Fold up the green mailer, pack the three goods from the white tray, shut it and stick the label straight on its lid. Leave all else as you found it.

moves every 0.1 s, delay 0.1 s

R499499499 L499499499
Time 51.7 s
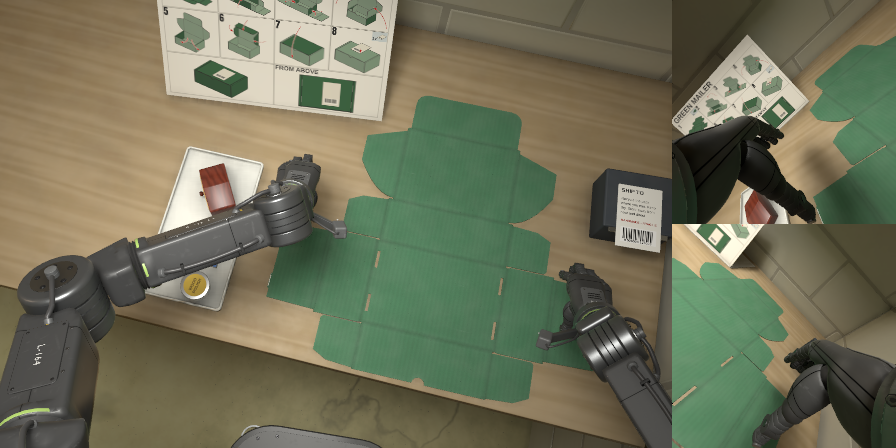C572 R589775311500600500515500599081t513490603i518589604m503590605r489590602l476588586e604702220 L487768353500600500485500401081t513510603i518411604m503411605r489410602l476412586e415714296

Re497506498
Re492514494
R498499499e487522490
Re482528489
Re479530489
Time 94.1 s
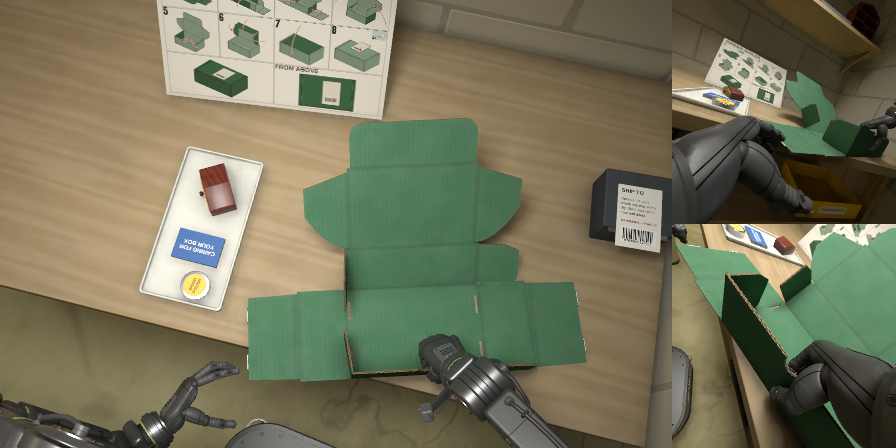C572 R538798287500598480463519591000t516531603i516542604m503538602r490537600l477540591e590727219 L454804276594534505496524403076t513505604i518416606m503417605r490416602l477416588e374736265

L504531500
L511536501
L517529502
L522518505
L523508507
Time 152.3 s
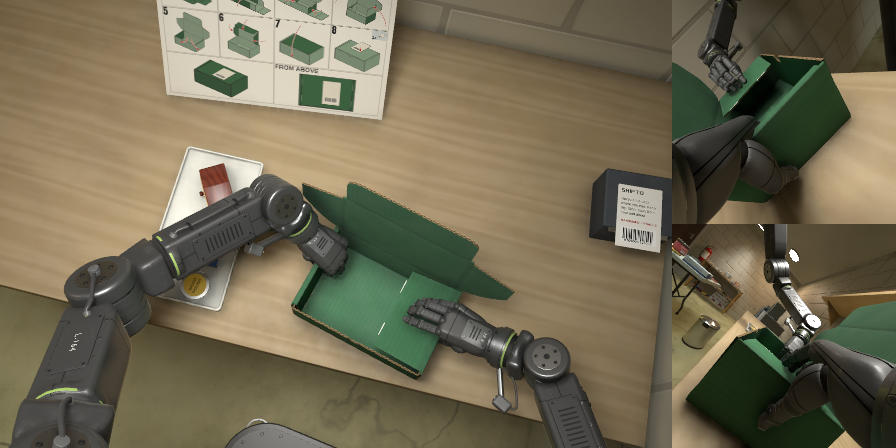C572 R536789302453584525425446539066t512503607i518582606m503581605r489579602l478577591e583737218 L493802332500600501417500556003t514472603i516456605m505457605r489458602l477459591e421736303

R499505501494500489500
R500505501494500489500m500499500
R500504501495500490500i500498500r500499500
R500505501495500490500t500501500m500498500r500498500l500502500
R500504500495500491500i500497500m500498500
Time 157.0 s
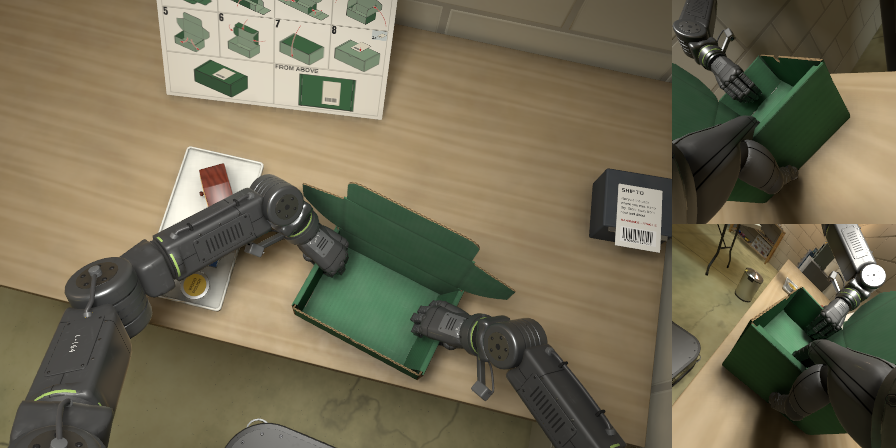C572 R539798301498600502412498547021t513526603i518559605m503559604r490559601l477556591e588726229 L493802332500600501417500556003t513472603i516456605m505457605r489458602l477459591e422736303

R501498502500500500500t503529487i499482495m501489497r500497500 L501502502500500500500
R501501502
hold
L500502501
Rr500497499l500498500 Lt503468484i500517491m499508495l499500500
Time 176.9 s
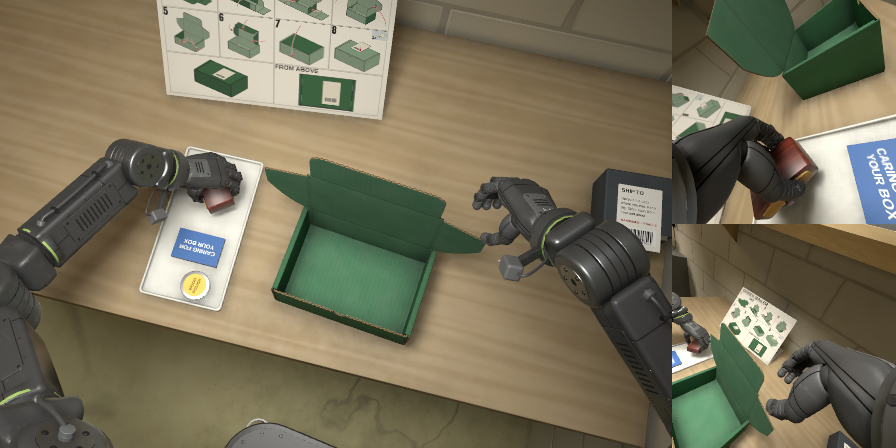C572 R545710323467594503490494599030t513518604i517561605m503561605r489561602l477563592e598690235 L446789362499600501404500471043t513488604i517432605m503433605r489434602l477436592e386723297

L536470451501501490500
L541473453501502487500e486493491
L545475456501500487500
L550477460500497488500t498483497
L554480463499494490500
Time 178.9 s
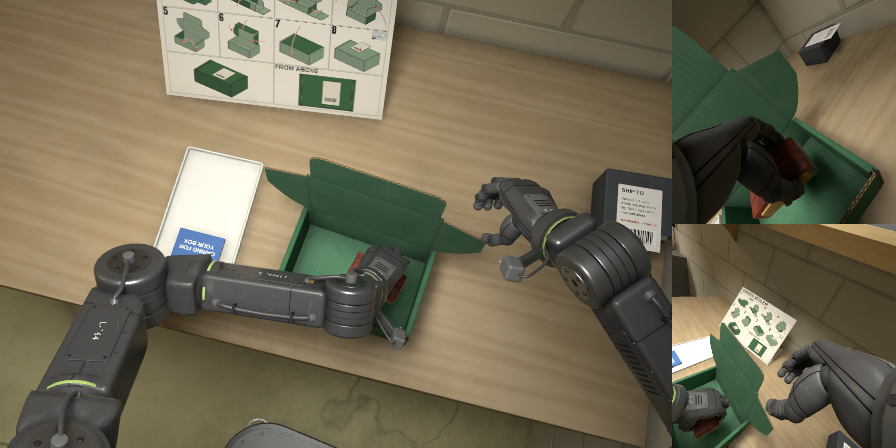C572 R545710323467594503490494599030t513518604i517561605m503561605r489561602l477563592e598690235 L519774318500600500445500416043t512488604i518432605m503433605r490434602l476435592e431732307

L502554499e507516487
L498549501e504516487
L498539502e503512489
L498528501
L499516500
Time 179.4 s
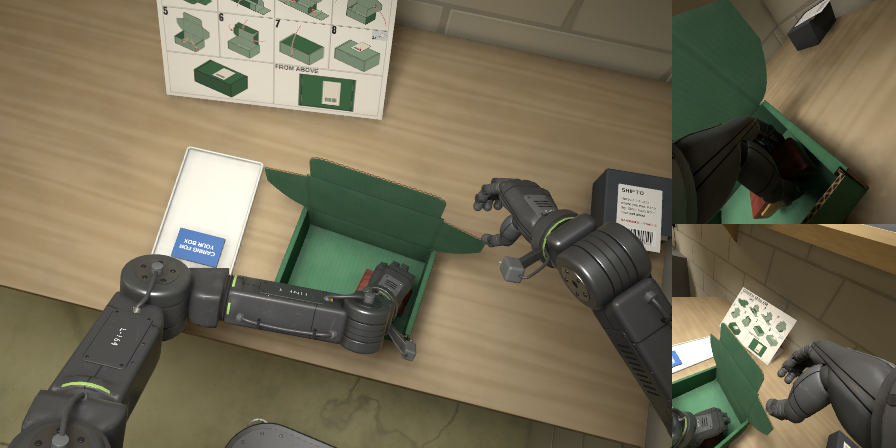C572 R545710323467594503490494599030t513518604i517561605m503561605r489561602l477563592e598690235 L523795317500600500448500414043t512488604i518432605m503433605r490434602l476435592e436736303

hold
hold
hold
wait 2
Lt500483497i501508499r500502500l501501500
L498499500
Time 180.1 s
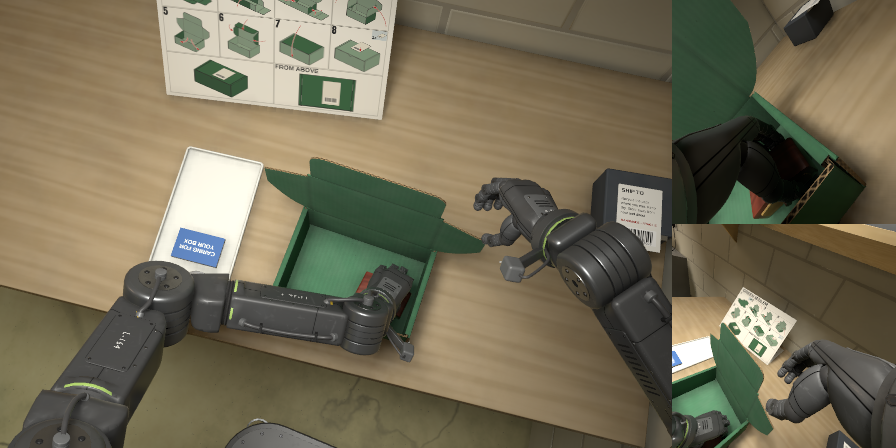C572 R545710323467594503490494599030t513518604i517561605m503561605r489561602l477563592e598690235 L523799317500600500448500415043t512488604i518432605m503433605r490434602l476435592e437738301

hold
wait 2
Lt500488499i500505500m500504500
Lt500497500i500501500m500501500r500501500l500501500
Lt500501500i500499500m500499500r500499500l500499500
Lt500501500i500498500m500498500r500498500l500498500
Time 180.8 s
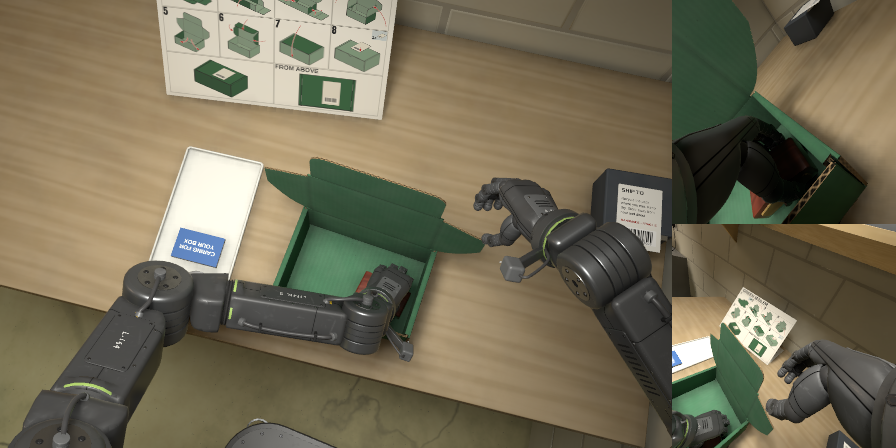C572 R545710323467594503490494599030t513518604i517561605m503561605r489561602l477563592e598690235 L523799317500600500448500415044t512489604i518432605m503433606r490434602l477435592e436738301

Lt500501500i500498500m500498500r500497500l500497500
Lt500502500i500497500m500497500r500497500l500497500
Lt500506500i500494500m500494500r500493500l500492500
L498499499t500507500i500494500m500493500r500492500l500492499
Li499496500
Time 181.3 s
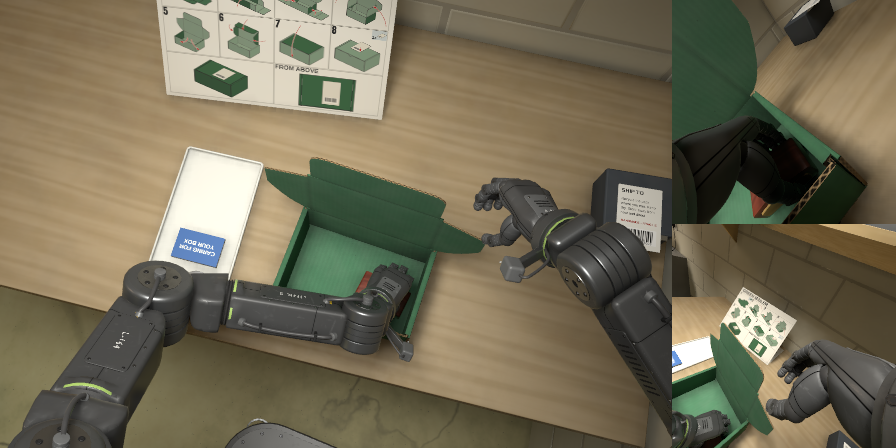C572 R545710323467594503490493599030t513518604i517561605m503561605r489561602l477563592e598690235 L523799317500600500448500415052t512493604i519428605m503429606r490429602l477430592e436738301

Lt501503500i499498500l500497499
L499493499t501503500i499497500m500497500r500497500l500497499
L499473498t501507500i500493500m500493500r500493500l500494498
L498453498t500506500
L494440499501500499500e490481517
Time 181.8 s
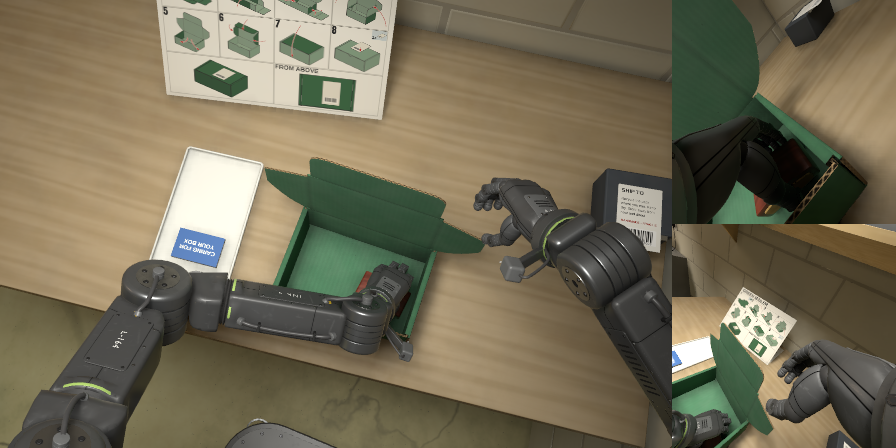C572 R545710323467594503490494599030t513518604i517561605m503561605r489561602l477563592e598690235 L523797317500600500448500415067t513500605i518421606m503421606r490421602l477421590e436737302

L484443501501499498500l500498499e481480517
L466457506502499496500l500498499e463483514
L449473511502499495500e444486508
L437485514503498494500e432487501
L433490515503498492500e426485494
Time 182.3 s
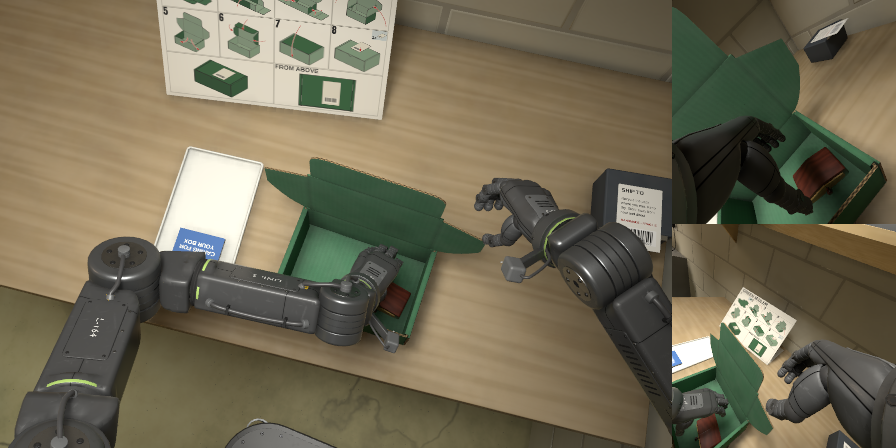C572 R546710323466594503490493599030t513518604i517561605m503561605r489561602l477563592e598690235 L514776319504600502449504414075t512504604i518417605m503417606r490416602l477417588e424730308

L432493515505497488500e421484485
L433495514507496485500e420482476
L433497514508495483500e423479469
L433501515507494483500e429475465
L433505516505494484500e439472465
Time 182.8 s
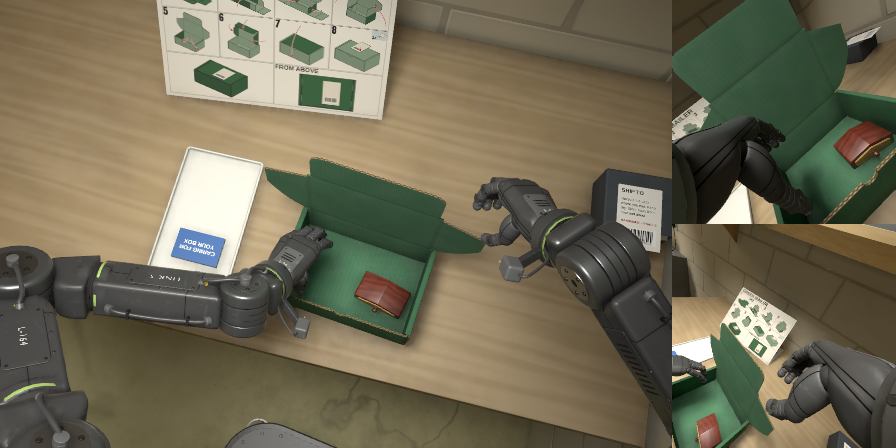C572 R545710323466594503490493599030t513518604i517561605m503561605r489561602l477563592e598690235 L486773326521597511455520413075t512504604i518417605m503417606r490416602l477416588e391723301

L434511516503494488500
L437516517501493493500
L441521517497493500500
L446523517493492508500
L452523517490492514500
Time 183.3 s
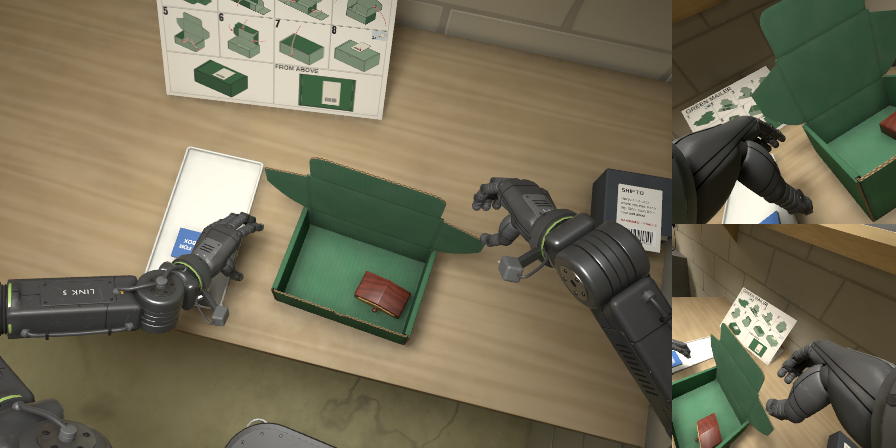C572 R545710323467594503490494599030t513518604i517561605m503561605r489561602l477563592e598690235 L460778333535592517468529410075t512504604i518417605m503417606r490416602l477416588e370712288

L459520515489493518500
L463517514489494520500
L460515514490495520500
L458513514491495518500
L469509510494497512500
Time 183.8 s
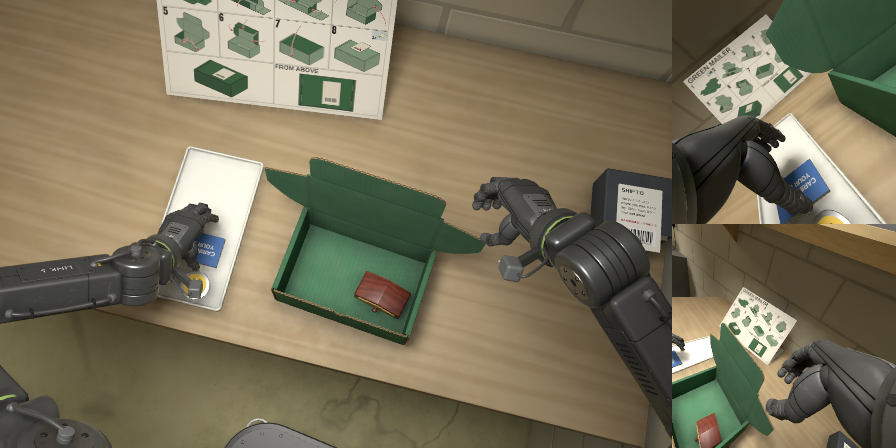C572 R545710323467594503490494599030t513518604i517561605m503561605r489561602l477563592e598690235 L442786339513599507472510405075t512504604i518417605m503417606r490416602l477416588e369707289

hold
hold
hold
L500499499
hold
hold
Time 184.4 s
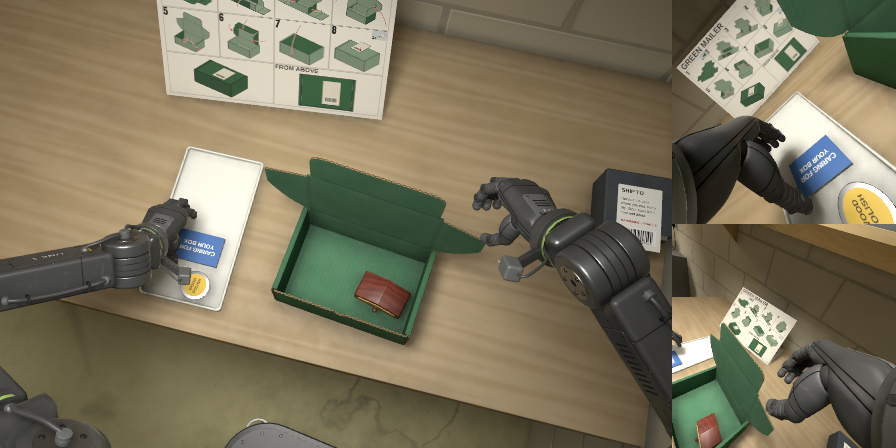C572 R545710323467594503490494599030t513518604i517561605m503561605r489561602l477563592e598690235 L432789342500600500475500403075t512504604i518417605m503417606r490416602l477416588e369706289

hold
L501499498
hold
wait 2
L503517500t500499500i500501500l500499500
L506533500500499500500t500497501r500502500l500502501e515520509
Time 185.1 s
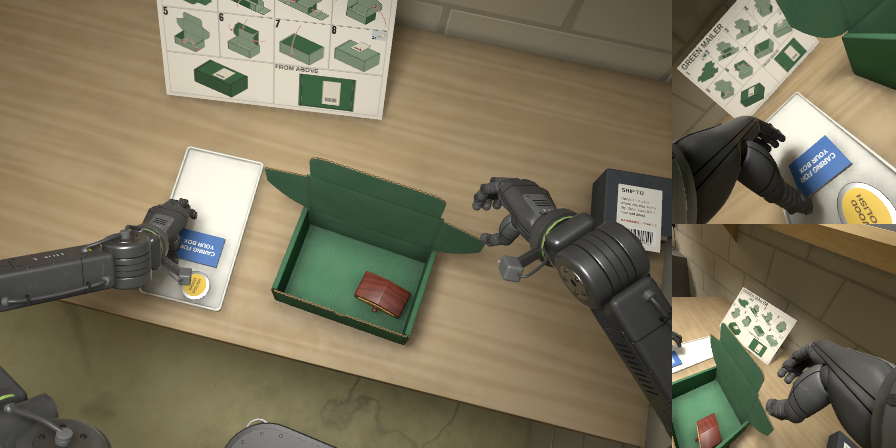C572 R545710323467594503490494599030t513518604i517561605m503561605r489561602l477563592e598690235 L432789342500600500475500403075t512504604i518417605m503417606r490416602l477416588e369706289

L506538500t500492501i500504501m500502500
L504529500t500499500i499500500m500499500r500502500
L501516499t500494501i500503501m500501500
Lt500489501i500506501m500503500
L500501498t500501500i500499500m501500500
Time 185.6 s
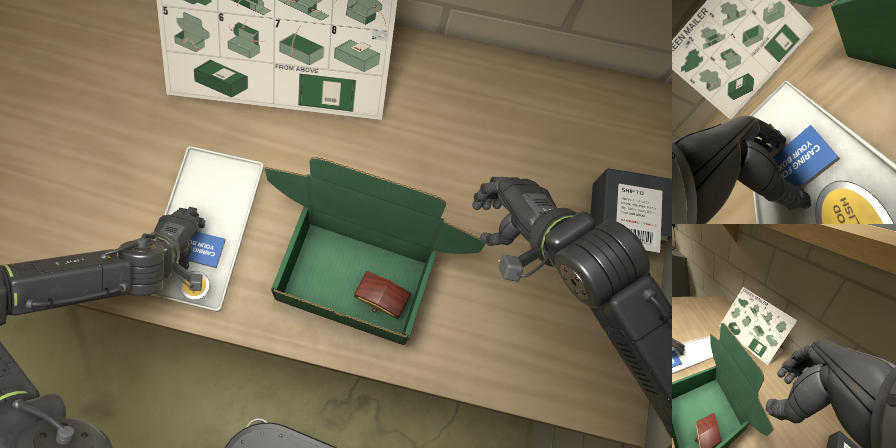C572 R545710323467594503490494599030t513518604i517561605m503561605r489561602l477563592e598690235 L434802342500600500475500403067t512499606i517420606m503417605r490418602l477419589e373713291

Lt500498500i500500499m500502500r500504500l500502501
Lt501493500i500503500m500503500
Lt501487500i500506501m500504500
Li500506500r500502500l500501501
Lt501489499i500504500m500504500l500502501
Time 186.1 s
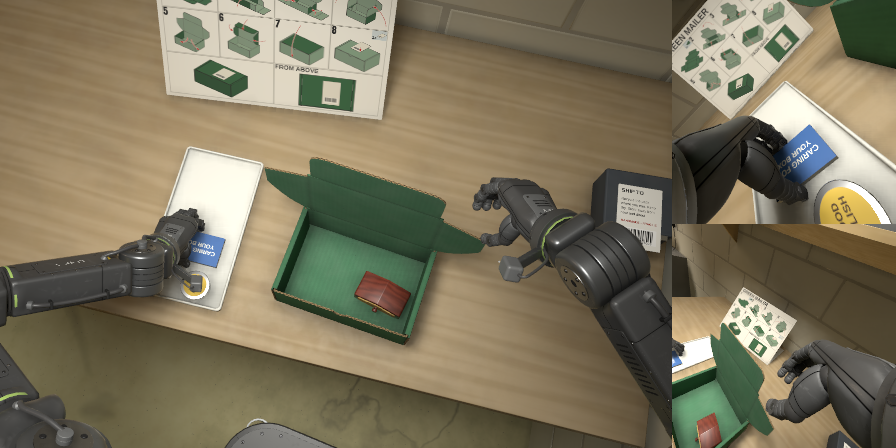C572 R545710323467594503490494599030t513518604i517561605m503561605r489561602l477563592e598690235 L434802342500600500475500403060t512494606i517424606m503420605r490422602l477421590e373713291

Lt501490499i500504500m500503500r500502500
Lt501490499i500505500m500504500r500503500l500503501
Lt501489499i500507500m500504500r500504500l500504501
Lt500489498i500508499m500504499r500504500
Lt500488498m500503500r500502500l500502500
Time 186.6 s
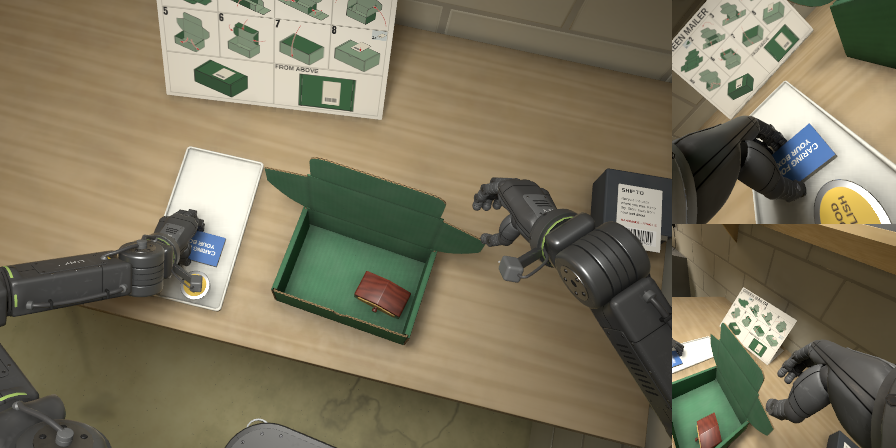C572 R545710323467594503490494599030t513518604i517561605m503561605r489561602l477563592e598690235 L434801342500600500475500403052t513490605i518426606m503425605r490425602l477426592e373713291

Lt500486498i500509499m500504500l500502500
L501489499501500499500t501484497i500510499m500505500l500504500
L503470498502501497500
L511457496505502493500i500510500r500502500l499503500
L522459493509504488500
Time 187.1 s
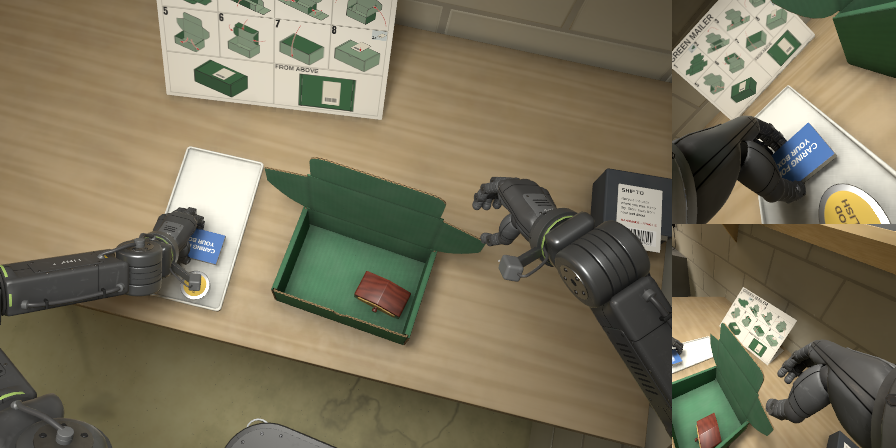C572 R545710323467594503490494599030t513518604i517561605m503561605r489561602l477563592e598690235 L435796342502600501475501403050t513489605i518427605m503426605r490426602l477430592e372711291

L530468490512505484500
L534474488514506482500
L538474486514507482500
L545472484513507484500
L553471482510508489500
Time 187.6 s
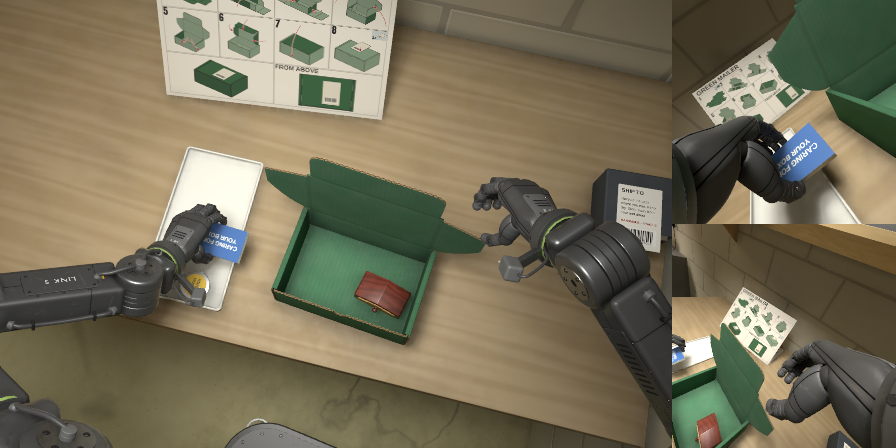C572 R545710323467594503490494599030t513518604i517561605m503561605r489561602l477563592e598690235 L449783339525595518470525408050t513489604i518427606m503426605r490426602l477431592e369709287

L559471482506508496500e520517516
L560475483501508504500
L560480485495509511500
L556488487491509517500
L550494489489508519500
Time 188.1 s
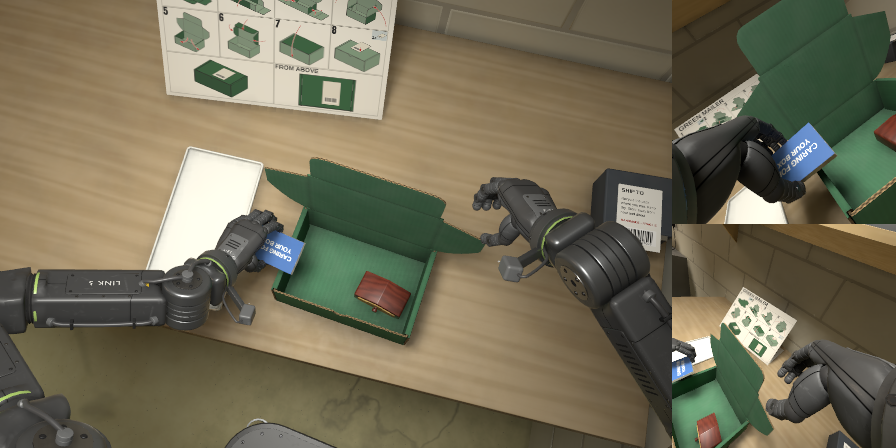C572 R545710323467594503490494599030t513518604i517561605m503561605r489561602l477563592e598690235 L473772332526595518460528413050t513489604i518427606m503426605r490426602l477431592e377716294

L546503491488507520500
L546515492489506518500
L540531495491505514500e557516519
L526547498495503508500e541519506
L511556500e524521496
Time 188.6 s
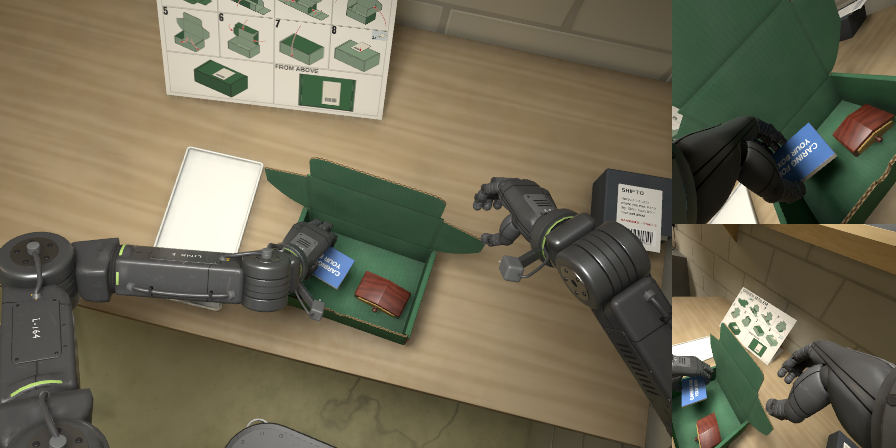C572 R545710323467594503490494599030t513518604i517561605m503561605r489561602l477563592e598690235 L492779329502600501448502415050t513489604i518427606m503426605r490426602l477431592e401723307

L501557500500500501500e514522490
L498549500
L498537500
L499525500
hold
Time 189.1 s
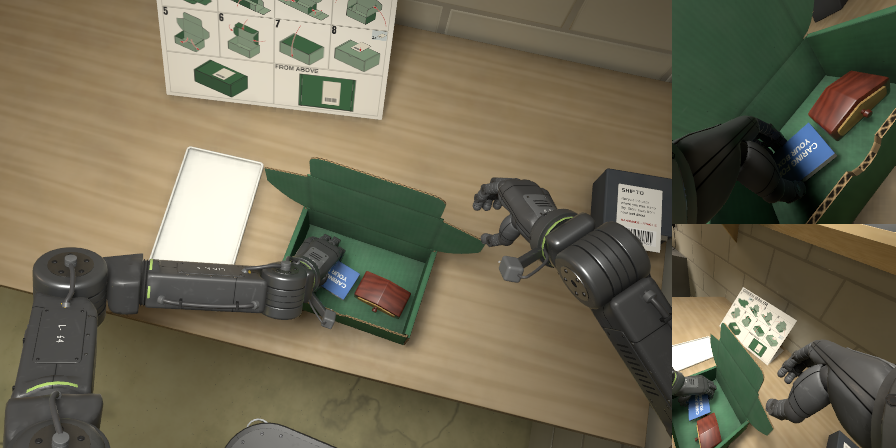C572 R545710323467594503490494599030t513518604i517561605m503561605r489561602l477563592e598690235 L494800329499600500447500415050t513489604i518427606m503426605r490426602l477431592e409731304

hold
hold
hold
Lt500492500i499505500m500503500r500501500
Lt500501500i500501500m500501500r500500501
Li500499500m500499500r500499500l500499500
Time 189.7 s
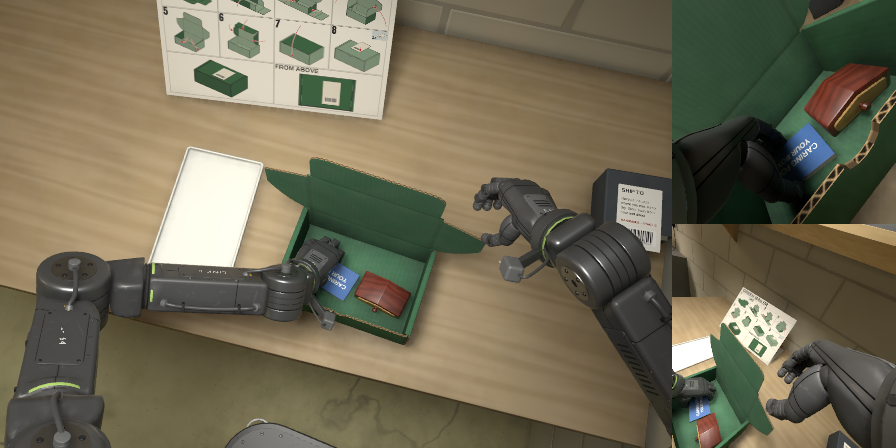C572 R545710323467594503490494599030t513518604i517561605m503561605r489561602l477563592e598690235 L494802330500600500447500415050t513490604i518427606m503426605r490426602l477431592e410733303

Lt500501500i500498500m500498500r500498500l500498500
Lt500501500i500497500m500497500r500497499l500497500
Lt500502500i500497500m500497500r500496500l500496500
Lt500510500i500493500m500493500r500493500l500492498
Lt500509500i500495500m500495500r500495500l500493498
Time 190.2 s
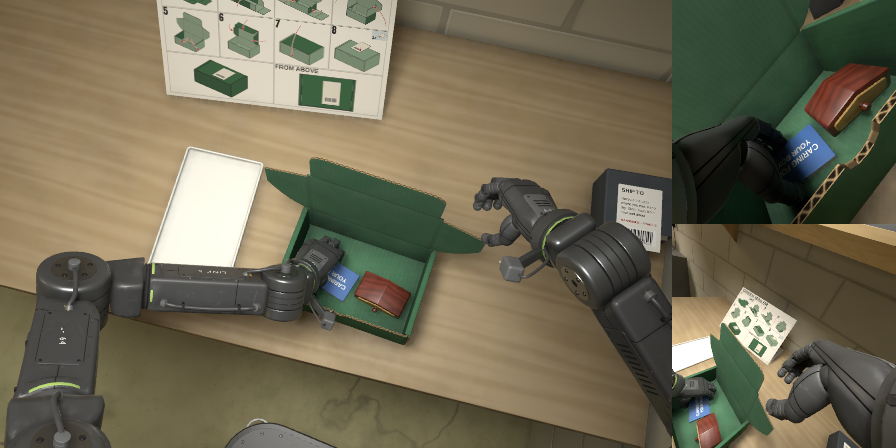C572 R545710323467594503490494599030t513518604i517561605m503561605r489561602l477563592e598690235 L494802330500600500447500415056t513492605i518424606m503423605r490423602l477428592e409733303

Li500498500m500498500r500499500
hold
L499488499t500502500i500499500m500499500r500499500l500498500
L499469499t500502500m500499500r500499500
L499450499e491479512
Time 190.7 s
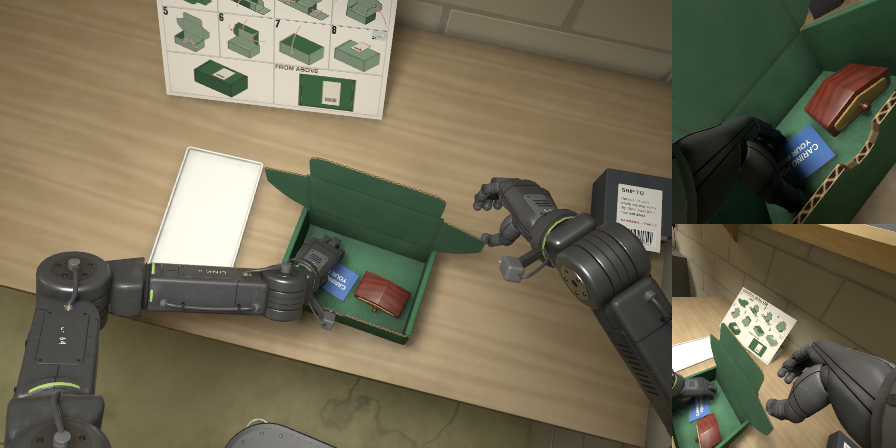C572 R545710323467594503490494599030t513518604i517561605m503561605r489561602l477563592e598690235 L493801330500600500447500415070t513502605i518419606m503419605r490419602l476421590e409732303

L498440498l500498499e490475514
L489444495500499498500e481476509
L473455492502498495500e464479498
L457470490504497491500e448481486
L448483489506497488500
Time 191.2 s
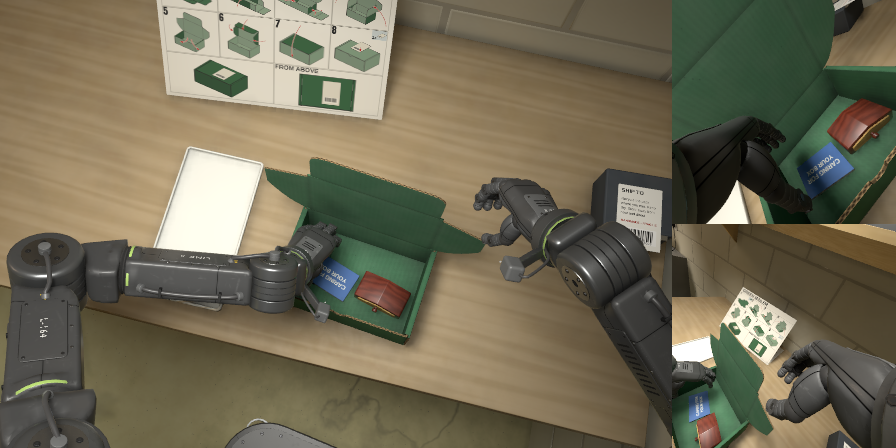C572 R545710323466594503490494599030t513518604i517561605m503561605r489561602l477563592e598690235 L491780329502600501448502414072t513503605i518418606m503418605r490418602l476418589e402724307

L446492490507496485500
L449496491508495483500
L451501492508494482500
L449506492508493481500
L447513492505492485500
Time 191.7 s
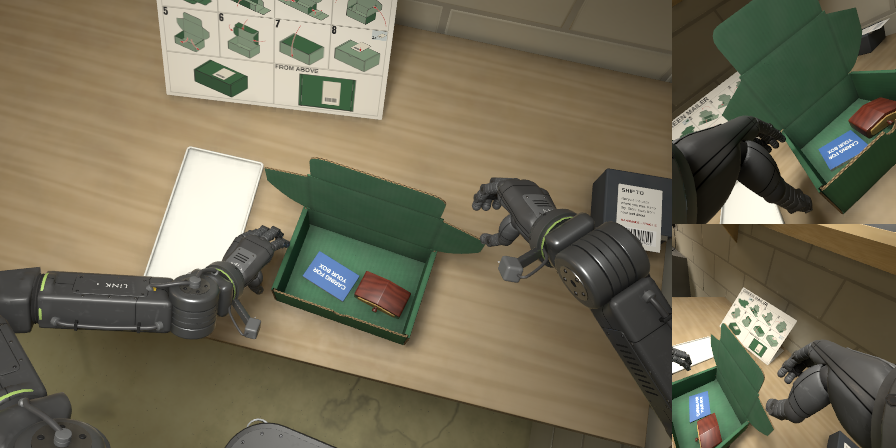C572 R545710323467594503490493599030t513518604i517561605m503561605r489561602l477563592e598690235 L470775325523596513457522413072t513503605i518418606m503418605r490418602l476418589e377716293

L447519493500491492500
L452522496495491501500
L460522498492491509500
L469519500490491514500
L476516500489492517500
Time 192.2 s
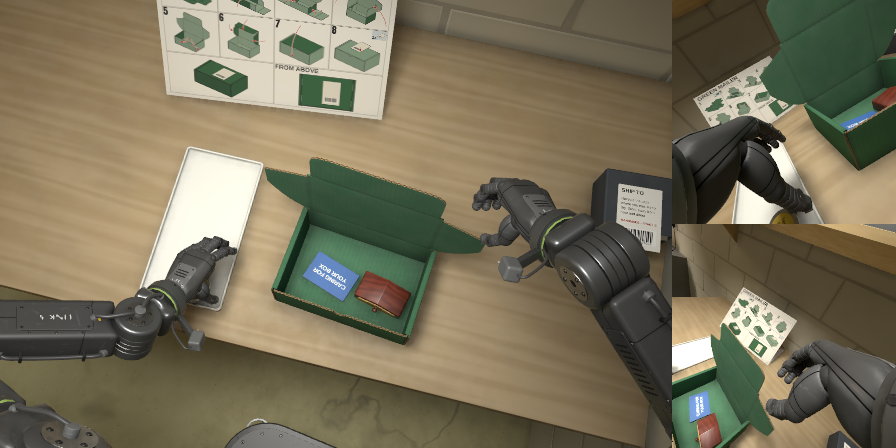C572 R545710323467594503490494599030t513518604i517561605m503561605r489561602l477563592e598690235 L450782324530594516470525408072t513503605i518418606m503418605r490418602l476418589e366708283

L478513499488494519500
L475511497488495520500
L477509497491496516500
L485505497494498510500
L493502498
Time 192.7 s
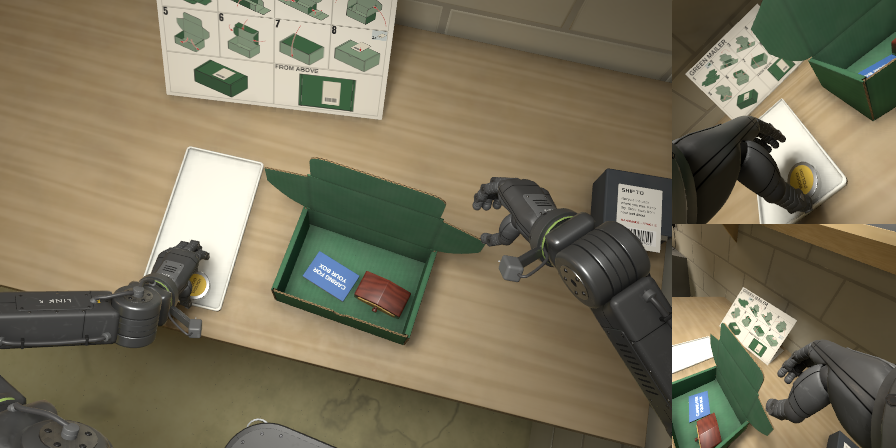C572 R545710323467594503490494599030t513518604i517561605m503561605r489561602l477563592e598690235 L438788323504600502476503403072t513503605i518418606m503418605r490418602l476418589e366707285

hold
hold
hold
L500501500501507500500t500497500i500502500m500503500r500502500
L500502500501515500500i500501500m500501500l500502501
L500503500501520500500t500491501i500504501m500502500
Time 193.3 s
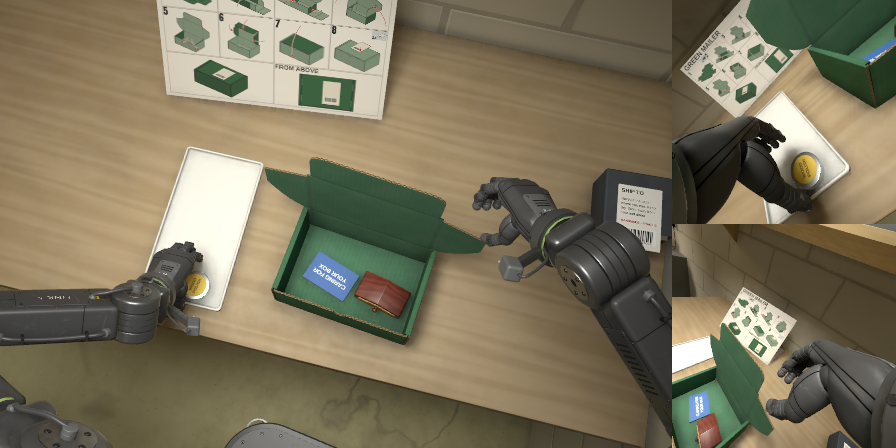C572 R545710323467594503490494599030t513518604i517561605m503561605r489561602l477563592e598690235 L436789323500600500475499403071t513503605i518418606m503419605r490419602l476418589e366707285

L500503500500522500500t500499500i500499500l500501501
L500504500500523500500t500494500i500503500m500502500l500501500
L500504500500523500500t500503499i500499499m500501500
L500504499500523499500i500501499
L499504499500522500500
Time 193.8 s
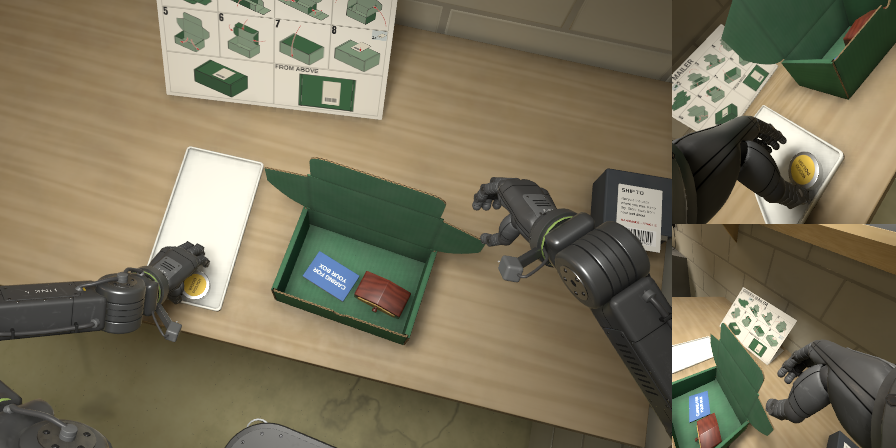C572 R545710323467594503490494599030t513518604i517561605m503561605r489561602l477563592e598690235 L436791323499600500446500416062t513496605i518422606m503421605r490420602l477422590e365704284

L500504499500522500500
L500503500500522500500t500501500
L500503499500523499500
L500503499500523499500
L500504499500523500500e508492515
